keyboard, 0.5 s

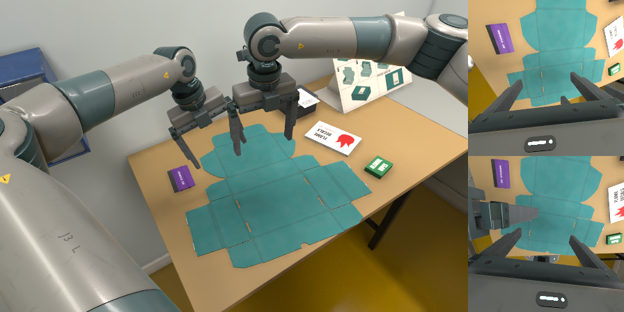R 45 465 512, 0 100 0, 94 0 34, 128. L -70 500 523, 25 97 5, 89 -25 39, 128. Base. Camera 692, -4 71 71, 100 6 0

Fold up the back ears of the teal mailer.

L> a26 r12 s3 k1 e2 j7
